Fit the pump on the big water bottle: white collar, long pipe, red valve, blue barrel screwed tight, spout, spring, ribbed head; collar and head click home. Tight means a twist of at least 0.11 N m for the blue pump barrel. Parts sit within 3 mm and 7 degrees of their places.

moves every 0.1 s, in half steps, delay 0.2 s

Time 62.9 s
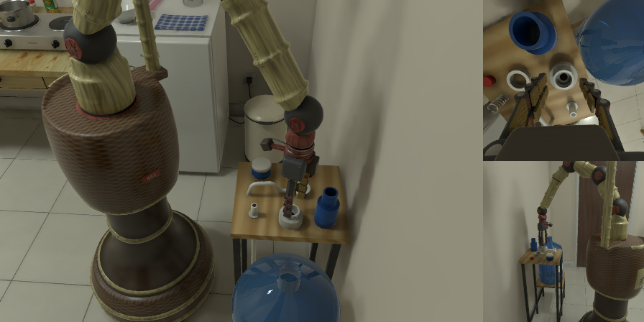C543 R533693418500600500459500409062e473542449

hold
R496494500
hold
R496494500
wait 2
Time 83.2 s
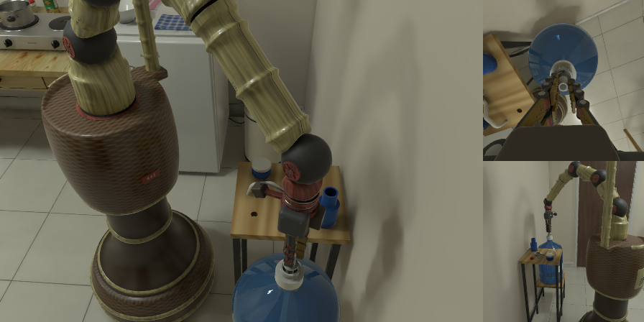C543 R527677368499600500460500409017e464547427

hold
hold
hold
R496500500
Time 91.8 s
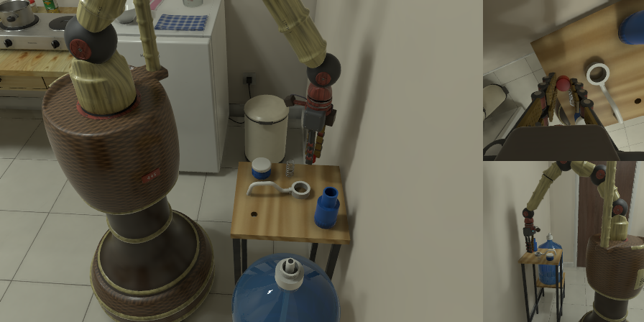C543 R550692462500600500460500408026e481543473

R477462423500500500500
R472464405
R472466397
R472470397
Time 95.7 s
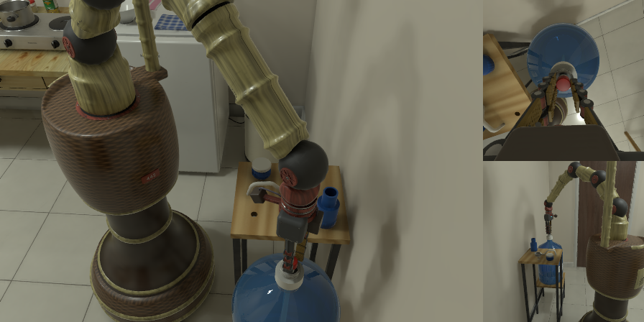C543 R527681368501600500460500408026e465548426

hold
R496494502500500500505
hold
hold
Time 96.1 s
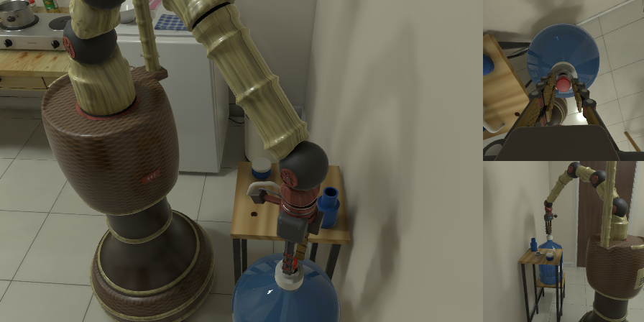C543 R527681368500600500460500408032e465548426

hold
hold
hold
R498482500500494500537
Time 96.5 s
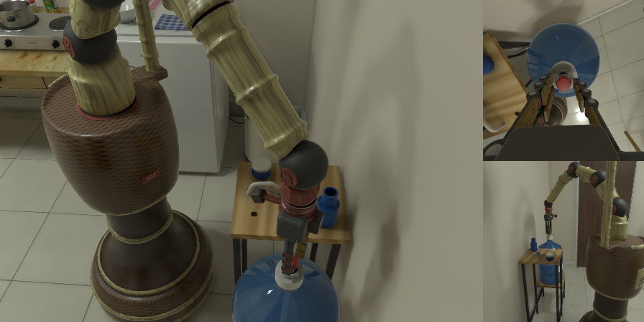C543 R527681368500600500460500408037e465548426

R500458504500482500500
R507438516500472498500
R517436535500466500500
R526444551500464500500
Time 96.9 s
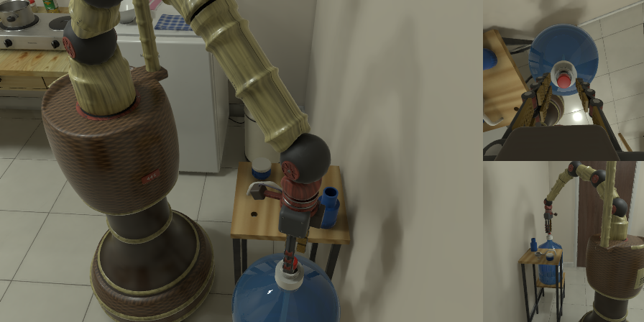C543 R527676368501600500468500405051e464546427

R534456561500464500500
R536466563500464500500
R538474565500462502500
R539480568502462500500
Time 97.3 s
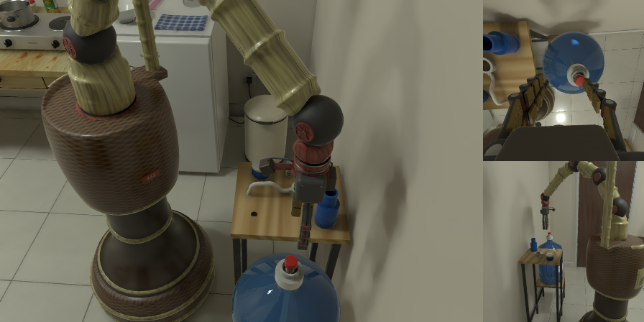C543 R534665380501600499495499400074e463539435

R539486572502464500500
R537490571502464500500
R537496571500464500500
R537502569500464500500
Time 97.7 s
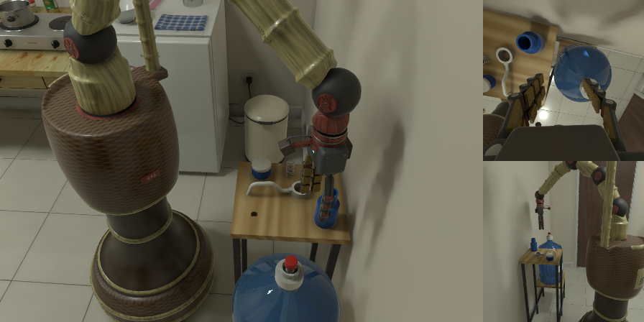C543 R543662395500600500522500403074e466537443

R537510569502464500500
R536522565502464500500
R532536559500462498500
R522544543500468498500
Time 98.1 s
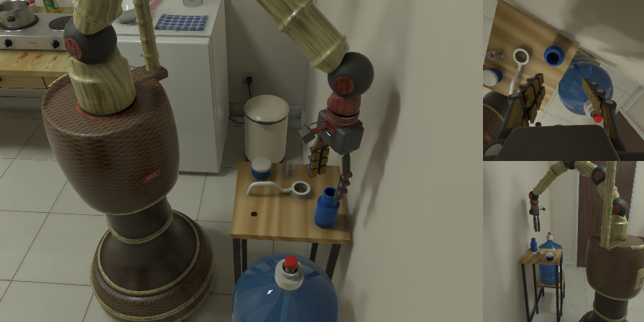C543 R551664410499600500548500412074e471537450

R511546522502478498500
R502536508502488498500
R496516500
hold
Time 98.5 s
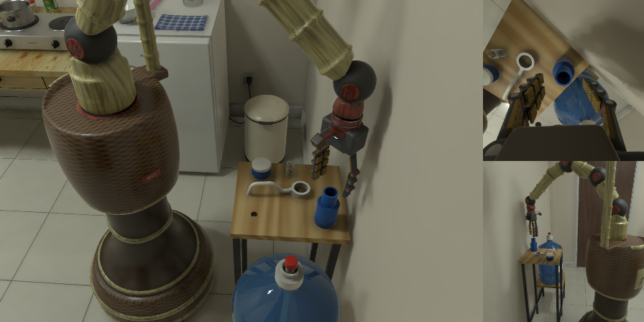C543 R556674418500600500565500424074e477542453

hold
hold
hold
hold
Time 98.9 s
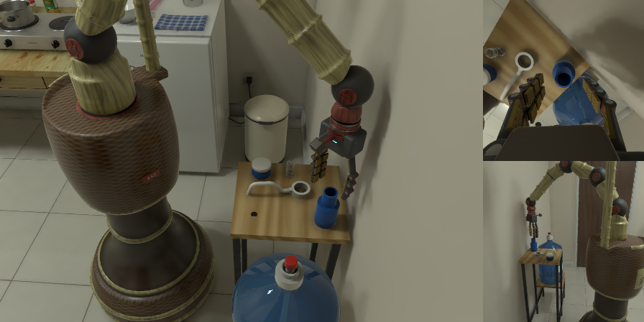C543 R556675418500600500566500425074e477543452

R500496500
hold
hold
hold
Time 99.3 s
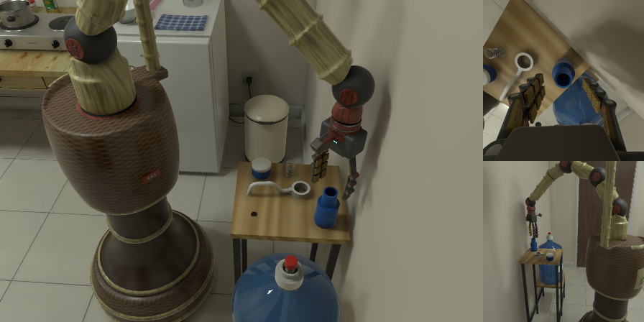C543 R556675418500600500566500425074e477543452

R496504500
R496516500500500502500
R496538500
R498558500
R496570500
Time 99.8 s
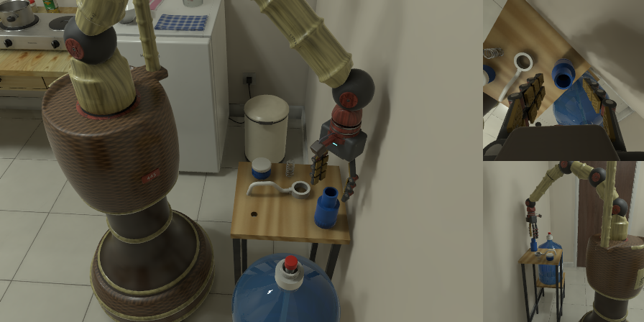C543 R556677418500600500566500425074e478544452

R496574500
R496574500
R496572502498500498479
R496556502
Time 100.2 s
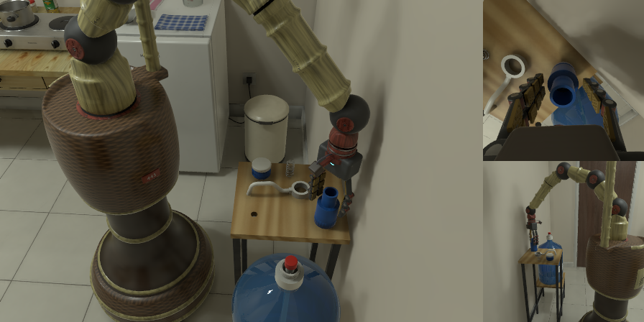C543 R556694418499600500566501425074e483553450

R496538500
R498516500
hold
hold
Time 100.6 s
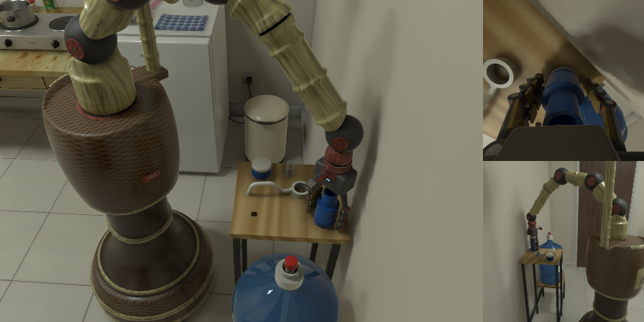C543 R556705418499600499566500425074e487561448

hold
hold
hold
R498484500
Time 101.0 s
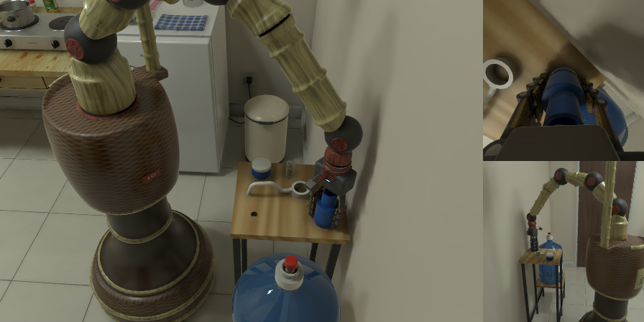C543 R556706418500600499566500425057e488561448

R498470500
R498452500
R496442500
R496440500
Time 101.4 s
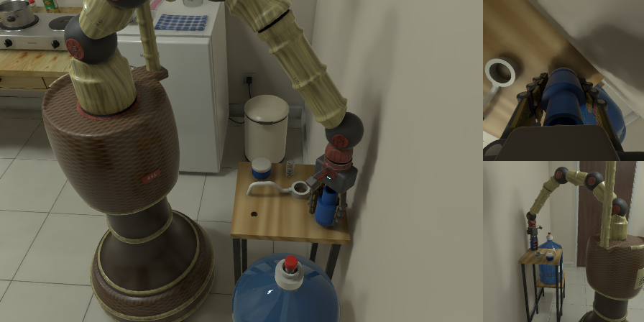C543 R556702418500600499566500425057e487560448

R496450500
R498470500
hold
hold
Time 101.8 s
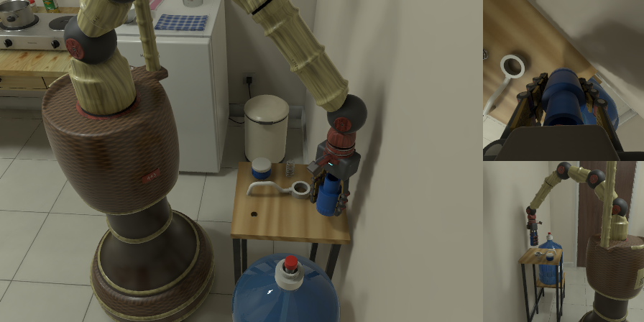C543 R556692418500600499566500425057e483553450

hold
hold
hold
R496494502
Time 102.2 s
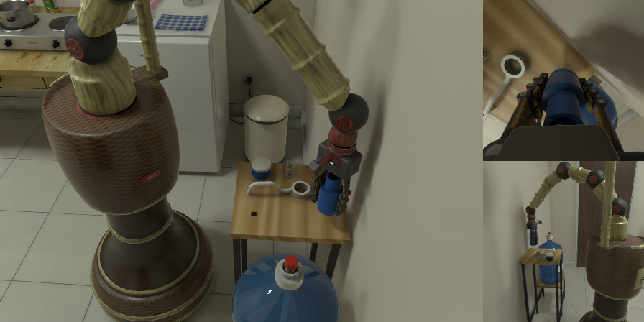C543 R556691418500600499566500425057e483552450

R494494502
hold
hold
Re514508493
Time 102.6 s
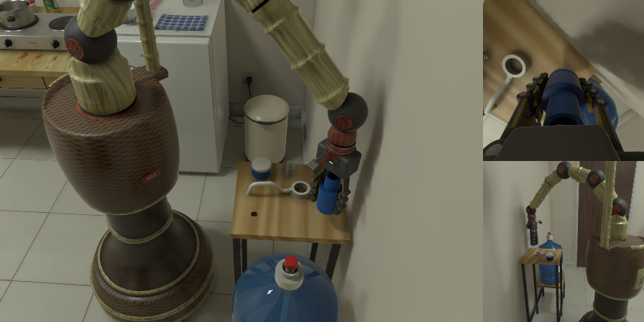C543 R555691418500600499566500425057e483552450

hold
R494488492500492500500
R485470479500480500500
R477456467502470500500
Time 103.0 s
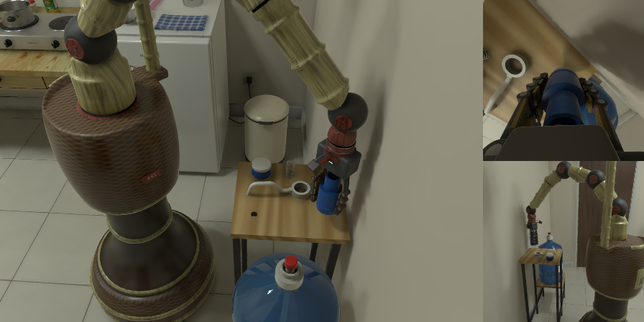C543 R556691418500600499566500425057e483552450

R472454459502464500500
R470456453500462500500
R468458451500462500500
R468462451500464500500
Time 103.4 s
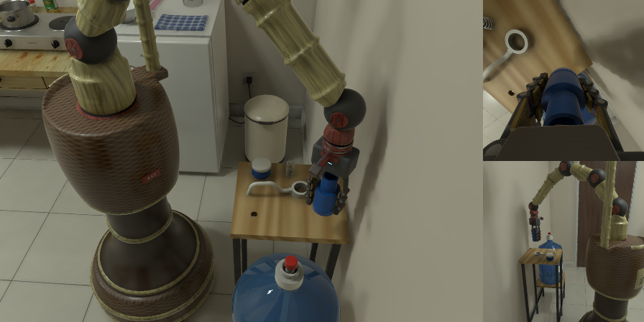C543 R552684411500600500580500440057e479547447

R468464449500464500500
R466464449500462500500
R466466449500462500500
R466466449500462500500
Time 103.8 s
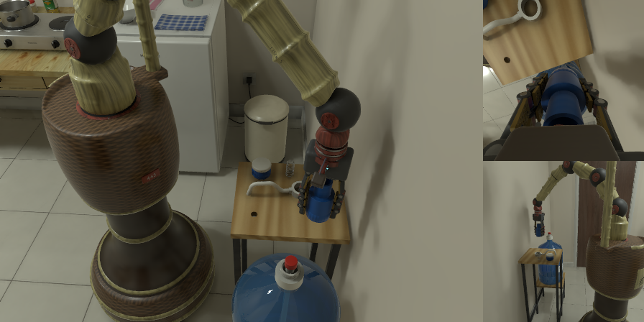C543 R545676399500600500595500468057e473543443

R466468447500462500500
R466470447500462500500
R466474447498464500500
R464478445498464500500
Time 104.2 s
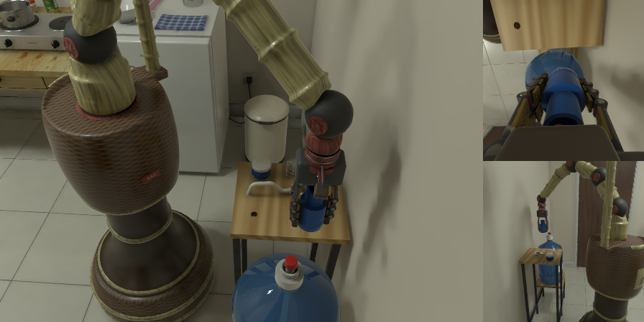C543 R538669387500600501600500496057e467540439

R464482445500462500500
R464492445500462500500
R466508447500462500500
R473526461500468500500
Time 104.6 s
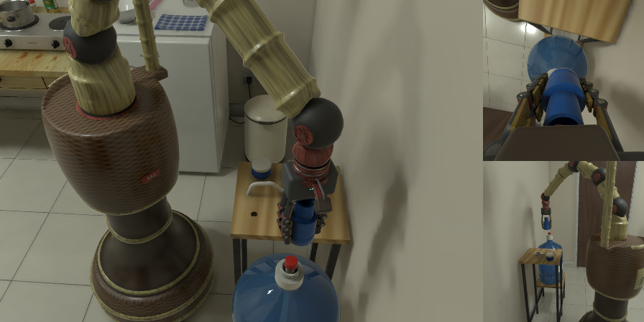C543 R532666377500600500598500521057e463540434

R485538481498480500500
R494534496498488500500
hold
hold
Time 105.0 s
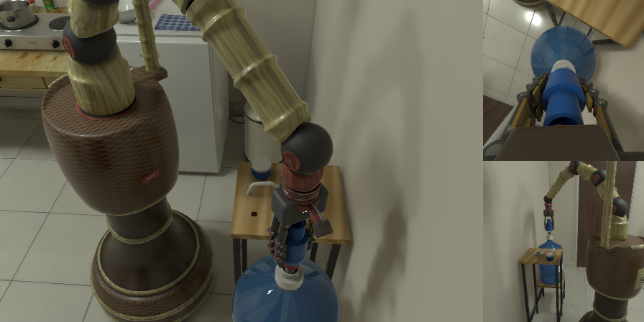C543 R527671368500600501591500542057e462543428

R496494500
hold
hold
hold
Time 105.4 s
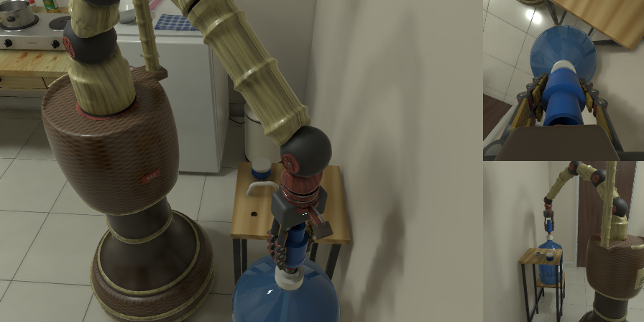C543 R527673368500600500590500544057e463544428

hold
R498496500
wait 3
R498506502
R498514502500500498500
R496524502
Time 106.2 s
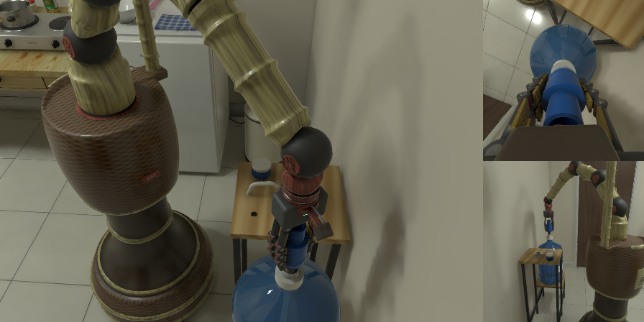C543 R527674368500600500590500544057e463545428

R496528500
R496528500
R498520500
R498512502
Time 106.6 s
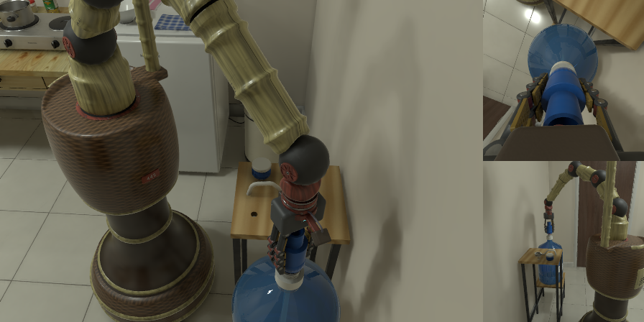C543 R527679368501600500590499544057e464547426

R496510502
R496510502
R496508500
R498506502
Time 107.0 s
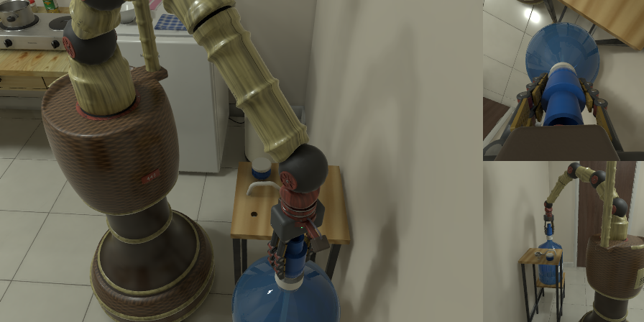C543 R527683368501600500590499544057e465549426

R498502502500508500500
R498502502500546500500
R500502502500586500500
R500502502500606500500
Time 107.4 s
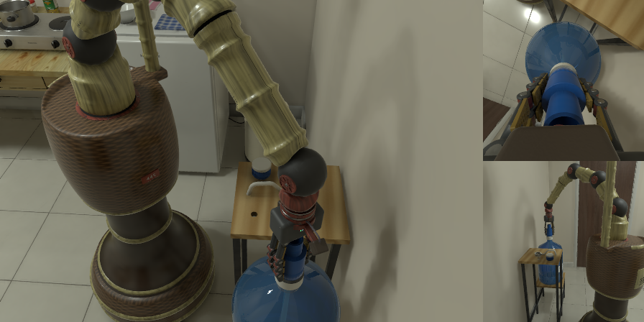C543 R527685368501600500590499544057e466550425

R500502502500610500500
R500502502500610500500
R500502502500610500500
R502502500500610500500
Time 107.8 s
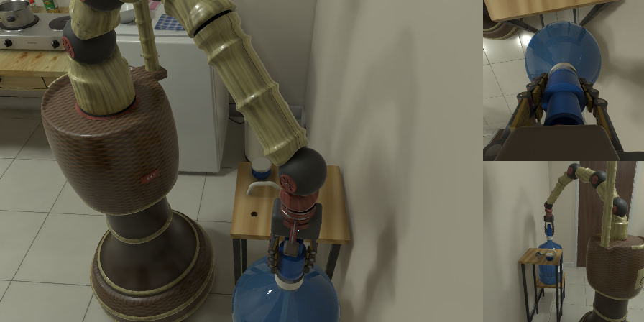C543 R527685368501600500599499483057e466551425

R502502500500610500500
R502502500500610498500
R502502500500610498500
R500502498500610498500
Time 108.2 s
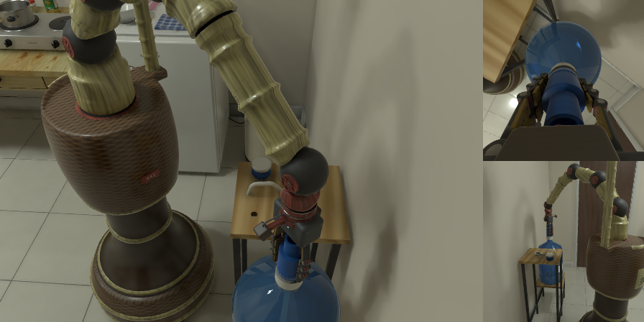C543 R527685368500600499555500417057e466551425

R500502498500610498500
R500502498500610498500
R500502498500612498500
R500502498498612498500
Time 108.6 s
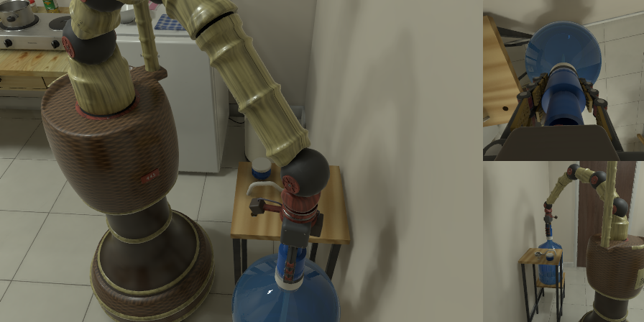C543 R527685368499600500468500405057e467552425

R500502498498610500500
R498502498500610500500
R498502498500610498500
R498502498498610498500
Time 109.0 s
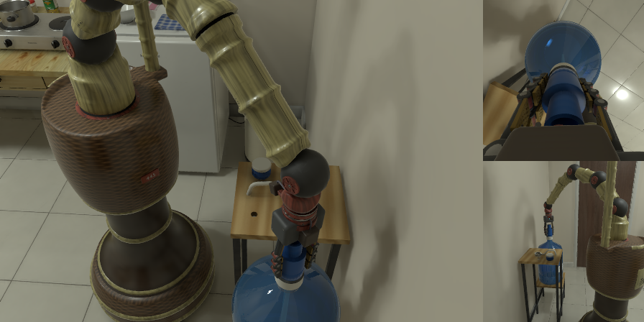C543 R527685368499600501409499459057e467552425

R496502498498610500500
R496502500498610500500
R496502500498612500500
R496502500498612500500
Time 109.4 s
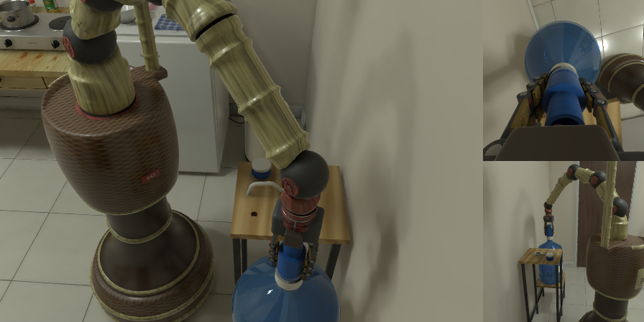C543 R527685368500600501404499528057e466552424

R496502500500610500500
R496502500500610500500
R496502502498610500500
R496502502498610500500
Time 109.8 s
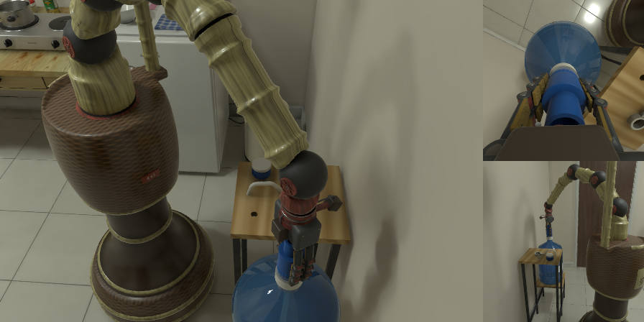C543 R527686368500600501465499594057e466552424

R498502502500602500510
R498502502500566500500
hold
hold
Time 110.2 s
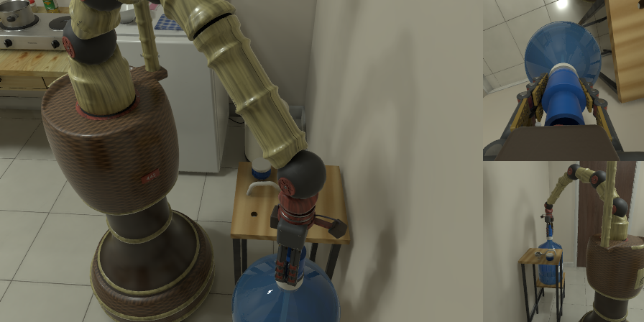C543 R527686368501600501542499591057e466551425

hold
hold
hold
hold
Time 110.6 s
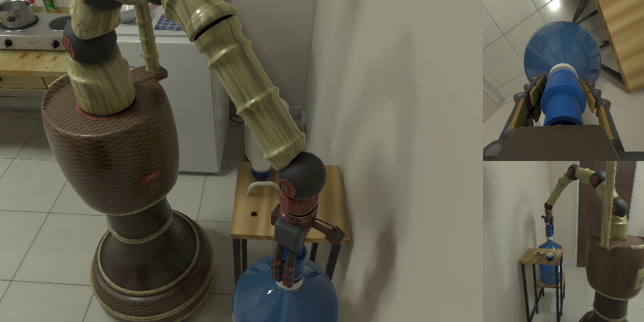C543 R527687368501600501551499586067e466552425

Re508502492
hold
hold
R496496500500458500500
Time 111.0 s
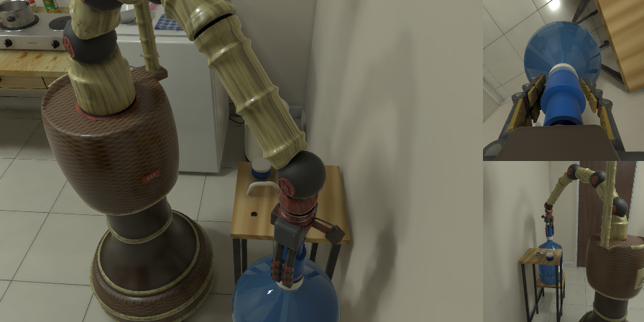C543 R527686368501600501551499586067e466551425

R496496502498414500500
R498496500498398500500
R498496500500396500500
R498496500500396500500
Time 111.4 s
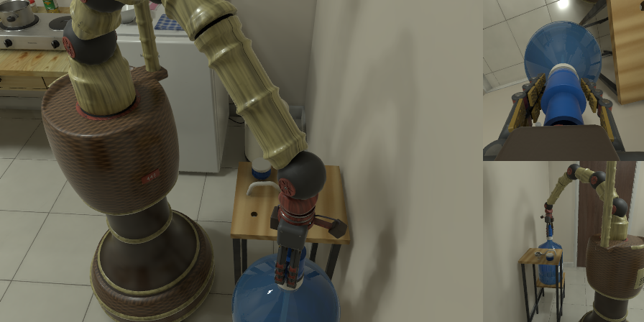C543 R527686368501600501532499595067e466551425

R496496500500396498500
R496496500500396498500
R496496500500396500500
R498496500498396500500
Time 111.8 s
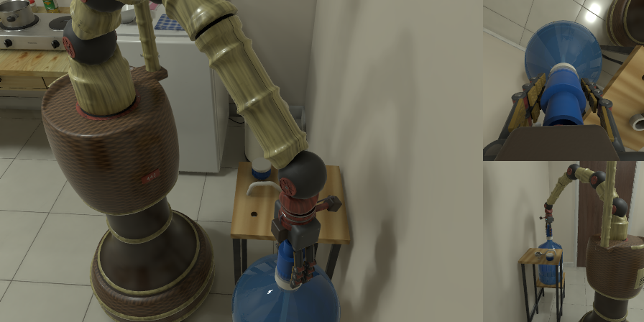C543 R527686368501600500448500585067e466551425

R498496500498396500500
R498496500500398500500
R498496500500398500500
R498496500500396498500
